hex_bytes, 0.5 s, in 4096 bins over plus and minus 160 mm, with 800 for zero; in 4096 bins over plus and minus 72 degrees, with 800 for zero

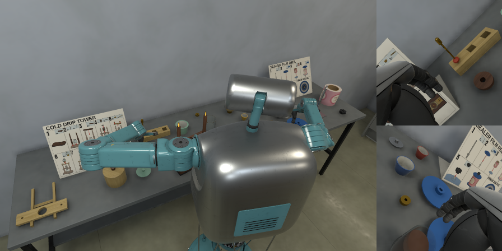R 678 968 1197, 0 100 0, 9 0 100, 78, tips 15 0 125, 21 93 125, 4 93 126. L -246 925 911, 0 100 0, 39 0 -92, 74, tips 15 -2 124, 22 -91 126, 4 -91 125. Base. Camera 1104, 1 65 76, 100 -2 0

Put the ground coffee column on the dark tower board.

80B7F590D80580580130D80080080080080080080080080080080080080080080039E800800800800800800800800800800800800
